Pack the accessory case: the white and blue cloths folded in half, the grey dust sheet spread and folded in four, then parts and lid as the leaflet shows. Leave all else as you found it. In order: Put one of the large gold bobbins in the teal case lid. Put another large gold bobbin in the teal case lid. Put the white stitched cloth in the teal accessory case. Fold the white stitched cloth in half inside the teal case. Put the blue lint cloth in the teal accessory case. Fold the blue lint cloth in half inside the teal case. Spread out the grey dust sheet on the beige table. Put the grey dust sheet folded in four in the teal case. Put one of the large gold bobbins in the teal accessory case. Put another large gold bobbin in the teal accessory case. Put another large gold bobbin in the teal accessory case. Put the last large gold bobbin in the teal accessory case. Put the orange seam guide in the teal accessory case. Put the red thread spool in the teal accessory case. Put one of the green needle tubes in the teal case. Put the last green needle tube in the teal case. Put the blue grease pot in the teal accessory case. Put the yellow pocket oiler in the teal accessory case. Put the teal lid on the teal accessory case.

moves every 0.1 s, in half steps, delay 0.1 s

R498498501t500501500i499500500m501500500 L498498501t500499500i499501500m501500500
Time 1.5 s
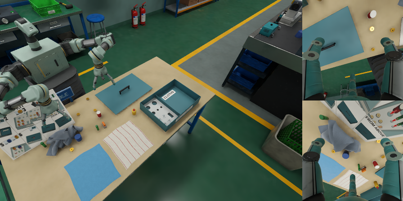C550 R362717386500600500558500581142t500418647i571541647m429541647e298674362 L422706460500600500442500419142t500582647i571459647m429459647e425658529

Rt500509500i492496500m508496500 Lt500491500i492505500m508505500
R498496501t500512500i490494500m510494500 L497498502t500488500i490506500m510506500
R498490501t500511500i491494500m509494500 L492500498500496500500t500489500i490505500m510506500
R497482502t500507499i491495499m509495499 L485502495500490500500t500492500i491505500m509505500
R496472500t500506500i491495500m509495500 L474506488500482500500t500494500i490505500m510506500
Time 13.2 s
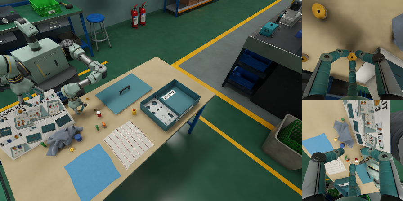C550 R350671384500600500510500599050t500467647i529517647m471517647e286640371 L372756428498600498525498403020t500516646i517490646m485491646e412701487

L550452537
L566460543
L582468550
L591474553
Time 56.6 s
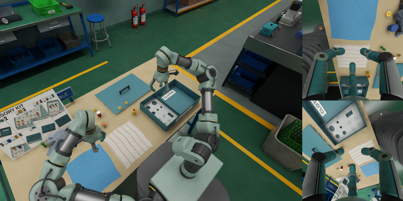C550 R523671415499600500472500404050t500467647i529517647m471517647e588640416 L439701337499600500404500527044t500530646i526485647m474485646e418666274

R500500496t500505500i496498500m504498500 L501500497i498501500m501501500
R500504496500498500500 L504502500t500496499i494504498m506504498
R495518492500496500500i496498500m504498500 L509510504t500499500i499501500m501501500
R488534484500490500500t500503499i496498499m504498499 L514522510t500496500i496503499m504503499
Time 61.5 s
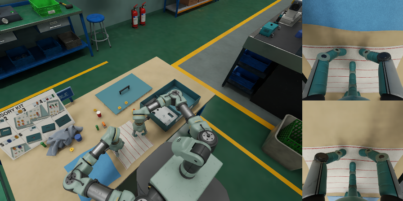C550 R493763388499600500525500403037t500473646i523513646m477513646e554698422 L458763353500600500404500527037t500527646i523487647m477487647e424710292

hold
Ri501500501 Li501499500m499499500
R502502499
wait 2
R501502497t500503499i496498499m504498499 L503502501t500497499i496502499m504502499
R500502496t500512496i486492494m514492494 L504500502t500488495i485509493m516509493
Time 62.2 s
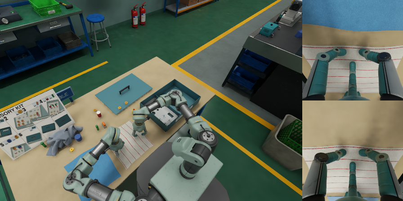C550 R493763388500600500525500403037t500473646i523513646m477513646e554698422 L458763353500600500404500527037t500526646i523487646m477487646e424710292

R497502495t500521490i474485485m526485485 Lt500478490i473516484m527516484
R497498495t500526486i469482478m531482478 L504498502t500475487i470517479m530517479
R497496492t500518491i479487485m522487485 L506496501t500482491i479512485m520512485
R497496492t500489508i511508509m489508509 L507496503t500511508i511492510m489492510
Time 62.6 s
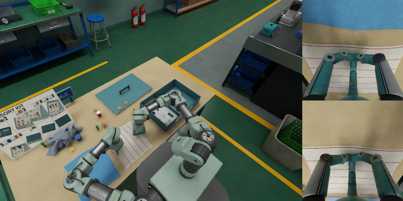C550 R492763387500600500525500403000t500492639i505502637m494501637e554698421 L458763354500600500404500527000t500509639i505499637m495499637e425711292

Rt500491506i507506507m494506507 L507496503t500509506i508494507m493494507
R497498495t500501500i496499500m504500500 Lt500498500i496501500m505501500
R497498495t500498502i504503503m496503503 L505498504t500501501i504497503m496497503
R497498495t500499502i503502503m497502503 L507498503t500500501i503498503m497498503
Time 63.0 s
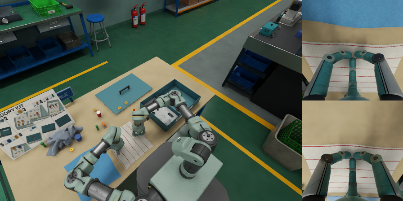C550 R491763386499600500525500403004t500488644i508505643m492505643e553698421 L459763354500600500404500527004t500512644i508496642m492496643e425711293

R498498494 L507498503t500503503i505497504
R498498494t500501502i499500502m501499502 L507498503t500499502i500500502m501500502
R497500495t500503501i498499501m502498501 Lt500497501i498501501m502501501
R497500495t500504501i497498501m503498501 L505500504t500496501i497502501m503502501
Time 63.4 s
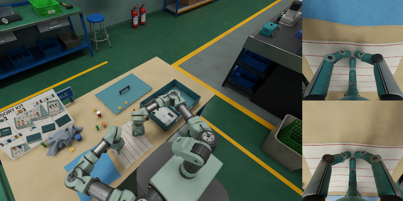C550 R491763386499600500525500403009t500487646i511506646m490506646e552698421 L460763355499600500404500527010t500513646i512494646m489494646e425711294

R497502495t500505500i496498500m504498500 L505500504t500495500i496502500m504502500
R498502494t500505500i496498500m504498500 Lt500495500i496502500m504502500
R498502494t500505500i496497500m504497500 L506500501t500495500i495502500m504503500
R498502494t500505500i496497500m504497500 L506500501t500495500i495502500m504503500
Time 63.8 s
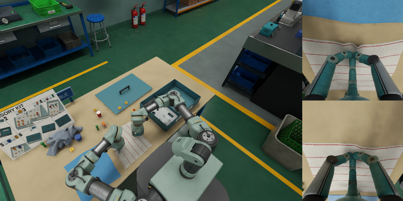C550 R490763385499600500525500403000t500493647i507504647m494504647e551698420 L460763356500600500404500527000t500508647i508496647m493496647e426710295

Rt500505500i495497500m505497500 Lt500494500i495502500m505503500
Rt500507499i494497499m506497499 L503502501t500494499i494503499m506503499
Rt500505498i495498498m504497498 Lt500496498i496502498m504503498
Rt500517490i481490487m519489487 Lt500484491i481510488m518511488
Rt500527482i469482474m531482473 Lt500473482i469517474m530518474
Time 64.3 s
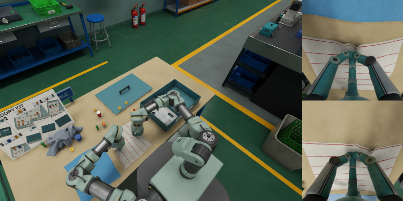C550 R490762385499600500525500403000t500493649i507504649m494504649e550698420 L461762356499600500404499527000t500506649i507496649m495496649e426710296

Rt500533475i463479463m537478462 Lt500467475i463521463m537522462
Rt500532476 Lt500468476
Lm536523463
hold
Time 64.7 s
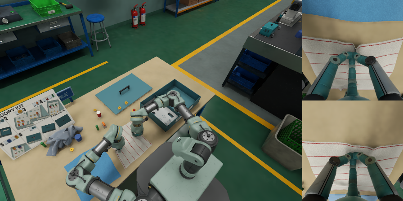C550 R490762385499600500525500403000t500495648i506503648m496504648e550698420 L461762356500600500404500527000t500505648i506497648m496496648e426710296

L501502497
R502502499 L501500497
R503498501 L501496497
R502490499 L501490497
R503484498 L501484497
R503478498m537477463 L502478499
R503476498 L503478498
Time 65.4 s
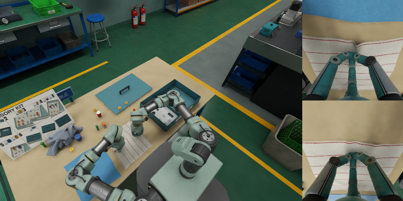C550 R490762385500600500525500403000t500495648i506503648m496504648e550698420 L461762356500600500404500527000t500505648i506497648m496496648e426710296

R502476499 L503478498
R502478499t500501499i498499499m501498499 L502478499
R502478499 L502478499t500499499i498501499m501502499
R502482499 L502480499
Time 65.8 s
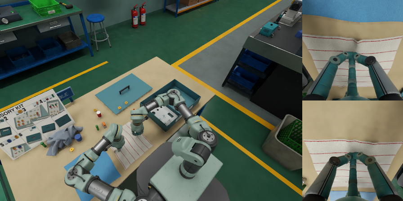C550 R490758385499600500525500403000t500494648i506503648m495504648e550695420 L461758356500600500404500527000t500505648i506497648m496496648e425707296

R502484499t500507496i491495495m508494495 L502484499
Rt500508496i490494494m509494494 Lt500493496i491505495m508506495
Rt500507496i491495495m508495495 Lm508506495
Rt500505498i494497497m505496497 Lt500494497i493504496m506505496
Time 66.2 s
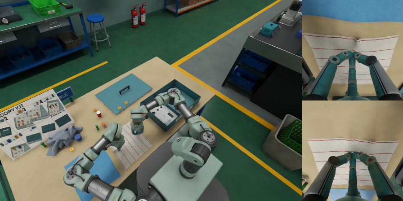C550 R490756385499600500525500403000t500494648i507504648m494504648e550694421 L461756356500600500404500527000t500507648i507496648m494495649e425706297

Rt500504498i495497497 Lt500497498i495502497m504503497
hold
Ri495498497m505497497 Lt500496498i494503497
Lt500495497i493504496m506504496
Ri494497497 Lt500494497
hold
hold
hold
Li493503496
Lt500495497
hold
hold
hold
hold
Ri494497497
hold
hold
hold
Lt500496498
hold
Li494502497
Lm505504497
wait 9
Ri495498497
hold
Rt500504497
Ri494497497 Li495503497
Rm506496496
Lt500496498i495502497m504504497
Rt500495500i502502499m498501499 Lt500506500i503497499m496499499
Rt500476501i519512501m480511501 L501498497t500525501i520488501m479489501
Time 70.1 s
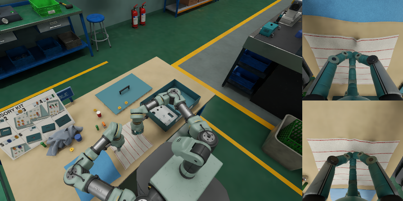C550 R490756385499600500525500403000t500493647i507504648m494504648e550694421 L461756356500600500404500527000t500507647i507496647m494496647e425706297

Rt500468500i528517500m469518500 Lt500532500i532481500m470484500
Rt500470499i529517499m470517499 Lt500530499i529483500m470483500
Rt500482498 Lt500518499
L502498499m491495499
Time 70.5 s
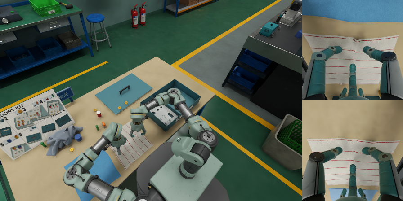C550 R490756385499600500525500403065t500459647i534520647m465521648e550694421 L461756356500600500404500527067t500542647i536479648m464480648e425706297

Rt500497500m497501500 Li502499499
Ri501500500 Lm500500499
R502500499i500499500m500499500 L501500497t500499500
R503504498t500501500 L501502497
R505506497 L500504496i500501500m501500500
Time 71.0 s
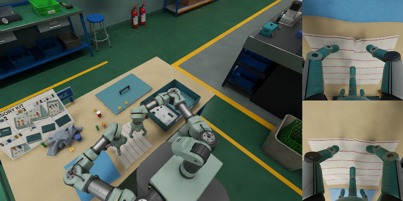C550 R490756385499600500525500403076t500454647i540523647m460523647e550694421 L461756356500600500404500527076t500546647i540477647m460477646e425706297

R505506497 L498504497
R505504497 L498504497
R506504498 L498506497
R506506498 L500506496
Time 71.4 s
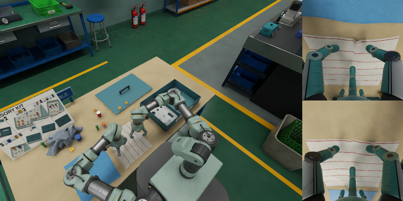C550 R490757384499600500525500403075t500455647i540523647m460523647e551695421 L460757356500600500404500527075t500546647i540477647m461477646e425706296

R506506498 L498506494
R505506497 L498504494
R505504497 L498504497
R503506498 L498506497
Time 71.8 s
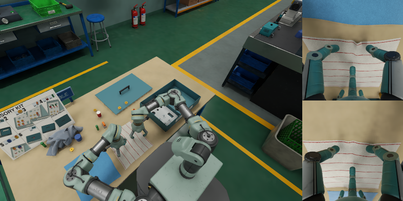C550 R491758384499600500525500403075t500455647i540523647m460523647e551696421 L460758355500600500404500527075t500546647i540477647m461477646e425707295

R504506500 L498506497
R504508500 L501506497
R503508498 L501506497
R502508499 L502508499
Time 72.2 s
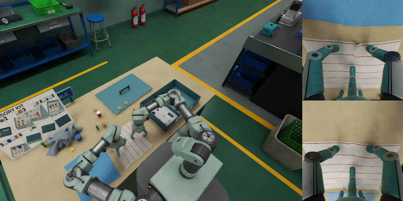C550 R492760384499600500525500403075t500455647i540523647m460523647e552697421 L459760355500600500404500527075t500546647i540477647m461477646e425708294

R502508499 L502510499
R502508499 L502510499
R502508499 L503508498
R502506499 L503506498
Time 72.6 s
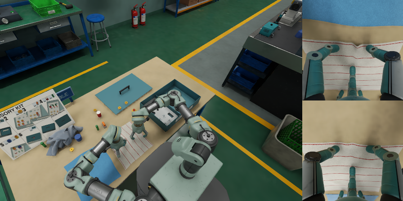C550 R492762384499600500525500403075t500455647i540523647m460523647e552698421 L459762355500600500404500527075t500546647i540477647m461477646e425709294

R501504497
hold
hold
hold
Rt500502500i498500500m502499500 Lt500498499i498501500m501501500
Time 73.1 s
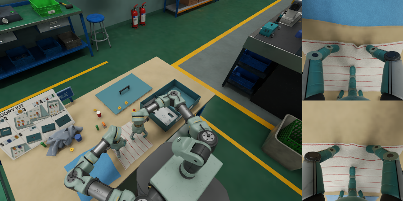C550 R492763384500600500525500403075t500455647i540522646m460522647e552698421 L459763355500600500404500527075t500546647i540477647m461477646e425710294

Rt500504499i495498499m506497499 Lt500495499i495503499m505503499
Rt500502500i498499500m502499500 L502498499t500497500i498501500m502501500
R501498497t500504500i495497500m506497500 Lt500496500i494503500m505503500
R501498497t500510499i487493498m512493498 L503498501t500490499i487507498m512507498
Rt500502500i497499500m503498500 Lt500498500i497501500m503501500
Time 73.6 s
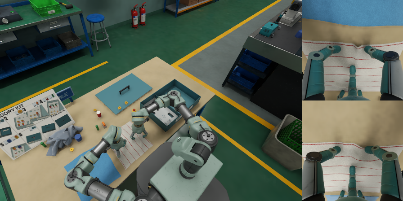C550 R492763384500600500525500403065t500459646i536520646m465520646e552698421 L459763355500600500404500527064t500541646i535480646m465480646e425710294

R499498498t500510498i489493498m512494497 L503498501i500500501
R500498496t500497501i504502501m496503501 L503498501i505497501m496497501
Rt500499501i503502501m496502501 Lt500499500i501499500m499500500
R500498496 L503498501t500499500i499500500
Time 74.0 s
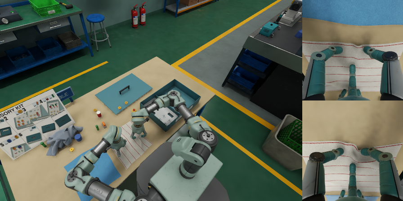C550 R491763384499600500525500403052t500464646i529517645m472517646e551699420 L460763355500600500404500527060t500539646i532481646m467481646e425710294

Rt500499500 L503498501t500495499i493504499m506504499
Ri502501501 Lt500491498i487508497m512507497
Rm499501500 Lt500489498i486508496m513508497
Rt500502500i498499500m503499500 Lt500502501i505497501m496498501
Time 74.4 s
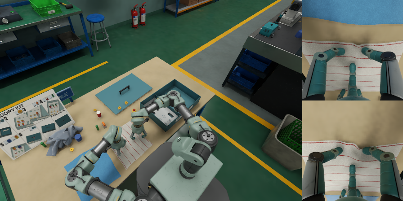C550 R491763384500600500525500403058t500463646i532518646m468518646e551698420 L460763355500600500404500527042t500532645i524486645m475486644e426710295

R501498497t500509498i490494497m511494497 Lm492495503
Rt500501500i499500500m501500500 L503498501
Ri502501501 Li504498501
hold
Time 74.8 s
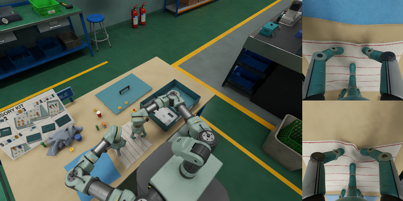C550 R491763383500600500525500403048t500467646i528516645m473516645e551699420 L460763356500600500404500527053t500535646i530483646m471483646e426710295

Lm498499500
Ri502501501
Lm498499500
hold
R502498499 L501496497
R500496500t500493500i509505500m493504500 L501494497t500507500i507495500m492495500
R500492500t500488500i515509500m489506500 L500492496t500513500i514492500m486492500
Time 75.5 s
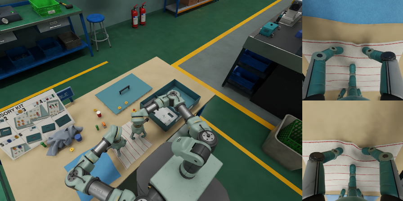C550 R491763383500600500525500403054t500464646i530517646m470518646e551698420 L460763356500600500404500527055t500535646i531483646m469482646e426710295

R498490501i516510499 L498490494t500511500i511494500m490495500
R498488501500500500500i507504500 L498488494i505497500m496498500
R498488501i499500500 L498488494
R499488503i497498500 L498488494
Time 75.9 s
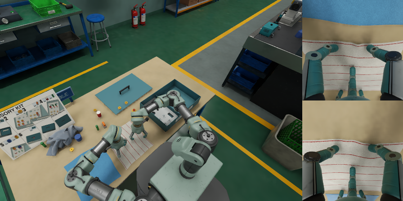C550 R491762384500600500525500403081t500453646i545526646m460523646e550698420 L459762355500600500404500527080t500548646i542476647m458476646e425709294

R499488503 L498488494
hold
R500494500
hold
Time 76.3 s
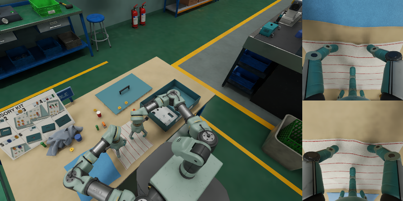C550 R490760384500600500525500403080t500453646i542525646m459524646e550697420 L459760354500600500404500527080t500548646i542476647m458476646e425708294

R502500499 L502500499
R502504499 L502504499
R502508499 L502506499
R502508499 L502508499
R501508497 L502508499
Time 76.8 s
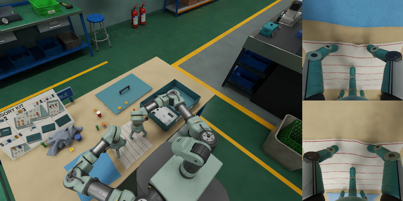C550 R490761384500600500525500403080t500453646i542524646m459524646e550697420 L459761354500600500404500527080t500548646i542476647m458476646e425709294

R501508497 L502510499
R501508497 L502510499
R502506499
hold
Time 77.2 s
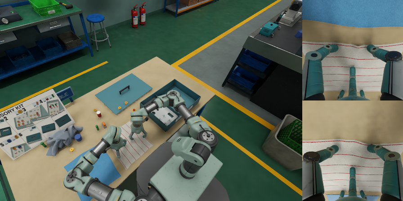C550 R490763384500600500525500403080t500453646i542524646m459524646e550698420 L459763354500600500404500527080t500548646i542476647m458476646e425710294

L501502497
R502502499i499499501
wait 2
Rt500501500i498499500m502499500 Lt500498500i498501500m502501500
Rt500506500i493496500m507496500 L502502499500500500500t500494499i492505499m508504499
Rt500501500i499500500m501500500 Lt500499500i499501500m501500500
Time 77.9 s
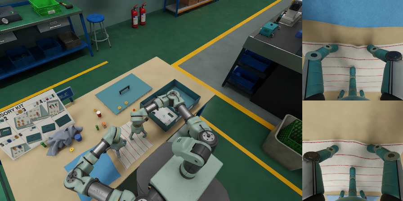C550 R490763384500600500525500403079t500453646i542524646m459524646e550698420 L459763354500600500404500527080t500548646i542476646m458476646e425710294

Rt500508499i490494499m510494499 Lt500492499i490506499m511506499
R502502499t500514497i482490496m518490496 Lt500498501i499501501m502501501
R501502497t500520496i476486493m525486493 L502502499t500495500i493504500m507504500
Ri484491496m517490496 L503500498t500488498i485508497m515509497
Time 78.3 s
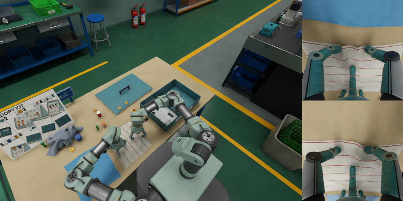C550 R490763384500600500525500403058t500462645i532518645m468518645e550699420 L459763354500600500404500527066t500541646i535480646m464479646e425710294

Rt500506500i494497500m506496500
Rt500486504i516509506m483510506 L503500498t500492499i492505498m509505498
Rt500482504i520511505m479512505 Li498502500m502501500
R502498499t500482503i516509503 Lt500499501i501500501m499500501
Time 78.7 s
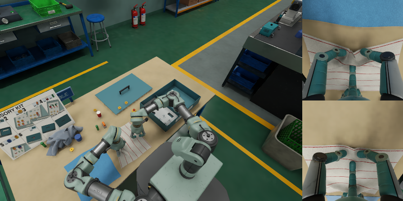C550 R490763384500600500525500403034t500473644i521512644m479512644e550699420 L459763354500600500404500527039t500530644i522487643m477487644e425710294

Rt500487501i512507501m488507501 Lt500500501i502499502m498499502
Rt500491500i510506501m491505500
R502498499i509506501
Rt500497500i508505501m495503500
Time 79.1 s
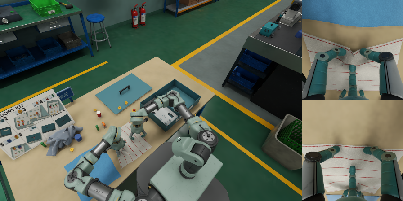C550 R490763384499600500525500403069t500454646i535520646m464521646e550698420 L459763354500600500404500527040t500529645i523487645m475486645e425710294

Rt500501501m498501501 Li500500501
Rt500504501m502499501
Rt500505500i502501501m504498500
Ri501500501
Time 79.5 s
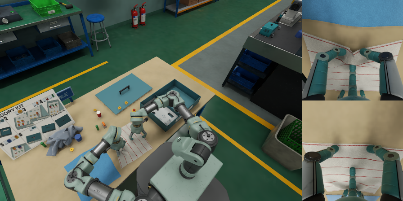C550 R490763384500600500525500403078t500453647i541524646m459523647e550698420 L459763354500600500404500527040t500529645i523487645m475486645e425710294

Rt500503500i499499501m503498500 Lt500500501
Rt500501500m501499500 Li501499501
R500502500i498498500 Lt500503501i504497501m497498501
R500506500t500503500i497498500m503498500 L503502501i505497501
Ri496497500 Lt500510501i510494501m492495501
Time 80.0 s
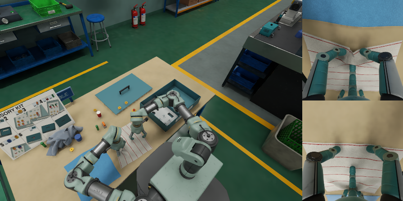C550 R490762384500600500525500403072t500457647i540524647m463521647e550698420 L459763354500600500404500527041t500529646i524487646m474485646e425710294

Ri496497500 Lt500510501i510494501m492495501
Ri496497500 Lt500509500i510494500m492495500
Ri496497500m501500500 Li508495500m493496500
Rt500511498i488493498m513493497 Lt500504499
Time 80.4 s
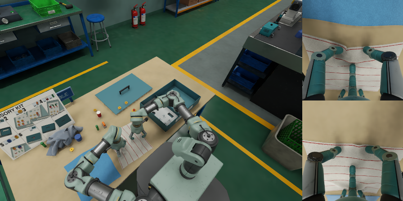C550 R490763384500600500525500403066t500460647i538522647m465520647e550698420 L460763355500600500404500527060t500539647i532482646m468481646e425710294

R501504497t500520494i477487493m524486492 Lt500502500i502498501m498499501
R501504497t500525491i472484488m529483487 Lt500490498i488507498m512507498
Rt500515496i484491494m516491494 L502502499t500477494i474515491m526515491
Rt500504501i498498501m502499501 Lt500469489i463521482m536521482
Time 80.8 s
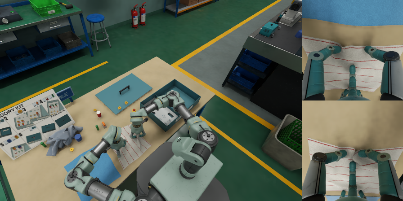C550 R490763384500600500525500403021t500479641i516510640m487508640e550699420 L459763355500600500404500527062t500540646i534481646m467481646e425710294

Rt500498504i506503506m495503506 Lt500478492i475515487m525515487
Rt500497504m494503506 Lt500492499i492504499m508505499
Rt500496502i505503503m495503504 Lt500500503i499499503m502499503
Rt500493502i508505503m490506503 L503498501t500509504i508494506m492494506
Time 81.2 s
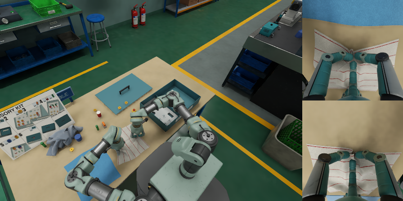C550 R489763384500600500525500403016t500483643i516509643m488507642e550699420 L460763355500600500404500527005t500514639i508497637m492497637e425711294

Rt500486502i512507503m485509503 Lt500516505i518488508m481488508
Rt500485502i512507502m485509502 Lt500518504i521487507m478487507
Rt500484502i512507502m487508502 Lt500538505i495503500m506503499
Rt500488502i510506502m489506502 Lt500520503i476514488m527515487
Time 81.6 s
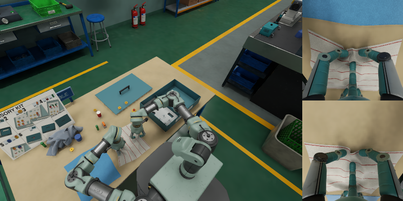C550 R489763384500600500525500403040t500472645i525514645m476514645e550699420 L460763355500600500404500527036t500528645i521488644m478488645e425710294

Rt500491501i508505502m491505501 Lt500498500i464521476m538521475
Rt500494501m493504501 Lt500481495i471516479m529516479
Rt500498500i503501501m498502500 Lt500476492i470513482m530513482
R501504497t500510498i490493497m513493497 Lt500485494i474506487m526506487
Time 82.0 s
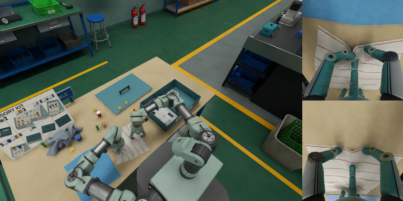C550 R489763384500600500525500403059t500461646i531518646m467518646e550698420 L460763355499600500404499527019t500537646i507504637m493504637e425710295

Rt500522494i476486491m526485490 Lt500498500i492495499m508494499
Rt500530488i466480481m535480480 Lt500507505i514482505m485481505
Rt500522492i475486487m525486487 Lt500509505i522477505m477476505
Rt500485506i519511509m481511509 Li524479504m474479504
